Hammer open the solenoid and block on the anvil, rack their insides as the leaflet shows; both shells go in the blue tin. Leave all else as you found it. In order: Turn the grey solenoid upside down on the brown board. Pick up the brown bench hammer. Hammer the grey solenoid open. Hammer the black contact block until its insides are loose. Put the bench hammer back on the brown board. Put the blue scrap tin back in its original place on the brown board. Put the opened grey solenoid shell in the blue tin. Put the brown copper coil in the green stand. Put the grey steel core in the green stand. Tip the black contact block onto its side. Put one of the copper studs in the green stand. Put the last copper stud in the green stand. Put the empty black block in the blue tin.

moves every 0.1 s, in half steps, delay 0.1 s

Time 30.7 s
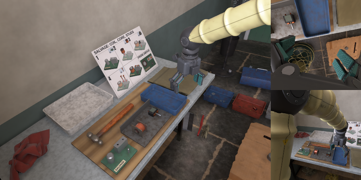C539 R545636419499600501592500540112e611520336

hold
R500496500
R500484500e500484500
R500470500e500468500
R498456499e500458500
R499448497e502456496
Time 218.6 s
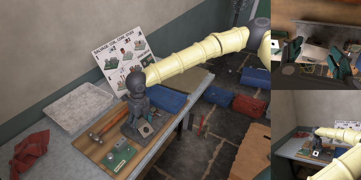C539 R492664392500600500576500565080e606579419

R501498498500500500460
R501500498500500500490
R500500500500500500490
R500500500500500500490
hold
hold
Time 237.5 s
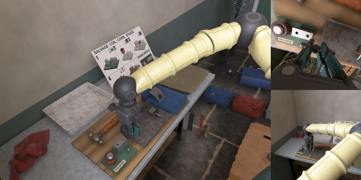C539 R482657371500600501562499578020e592572414

R486520467
R495516487
hold
hold
hold
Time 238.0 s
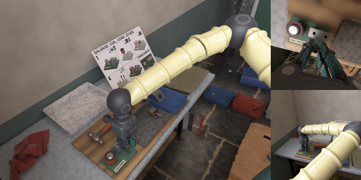C539 R479661362500600500563500578020e584573412

R500508500
R498518499
R499522497
R500520500
R500522500
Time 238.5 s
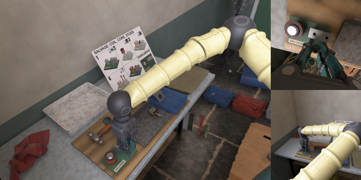C539 R479663362500600500563500578020e584574412

R498522499
R498522499
R498520499
R498512499
hold
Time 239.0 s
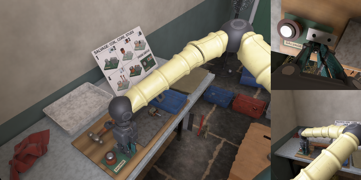C539 R479669362500600500563500578020e582577413

hold
R500500500499500502514
R500500500499500502511
hold
hold
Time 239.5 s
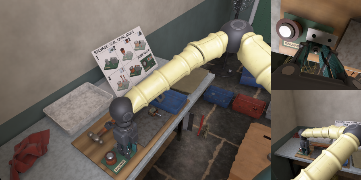C539 R479670362499600500563501578031e583578413

hold
hold
R500478500
R501454503
R511436518502500501500
R528434539505500504500
